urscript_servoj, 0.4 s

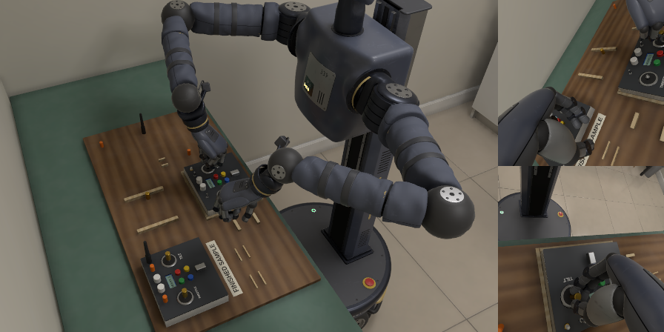R joints 95 28 -103 105 109 -70 -64, 423 -53 73, 22 -22 -95, -68 66 -31, 2, tips 13 38 124, 24 56 126, 6 53 124, -10 40 59, -21 40 54. L joints 103 72 -104 128 77 -52 25, 456 215 138, 0 0 -100, -81 59 0, 23, tips 15 -28 125, 23 -66 126, 7 -66 125, -10 -40 66, -22 -39 60. Torso joints 628. Base. Camera 764 894 1018, -32 -64 -69, -90 44 1
servoj([1.6605, 0.4812, -1.7955, 1.8288, 1.9007, -1.2172, -1.1130]) # right
rq_move(250) # right
set_thumb([0.013, 0.038, 0.124]) # right
set_index([0.024, 0.056, 0.126]) # right
set_middle([0.006, 0.053, 0.124]) # right
set_ring([-0.010, 0.040, 0.059]) # right
set_little([-0.021, 0.040, 0.054]) # right
servoj([1.8004, 1.2533, -1.8097, 2.2376, 1.3508, -0.9094, 0.4352]) # left
rq_move(195) # left
set_thumb([0.015, -0.028, 0.125]) # left
set_index([0.023, -0.066, 0.126]) # left
set_middle([0.007, -0.066, 0.125]) # left
set_ring([-0.010, -0.040, 0.066]) # left
set_little([-0.022, -0.039, 0.060]) # left
set_torso([0.628])
set_base([0.000, 0.000, 0.0000])

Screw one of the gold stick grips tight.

servoj([1.7331, 0.5558, -1.8885, 1.9539, 1.6722, -0.9818, -0.1649]) # right
rq_move(255) # right
set_thumb([0.018, 0.056, 0.117]) # right
set_index([0.022, 0.045, 0.121]) # right
set_middle([0.005, 0.047, 0.121]) # right
set_ring([-0.010, 0.042, 0.056]) # right
set_little([-0.022, 0.041, 0.051]) # right
servoj([1.7962, 1.2524, -1.8122, 2.2376, 1.3449, -0.9051, 0.4380]) # left
set_middle([0.007, -0.067, 0.125]) # left
set_little([-0.021, -0.039, 0.060]) # left
set_torso([0.630])
set_base([0.000, 0.000, -0.0001])
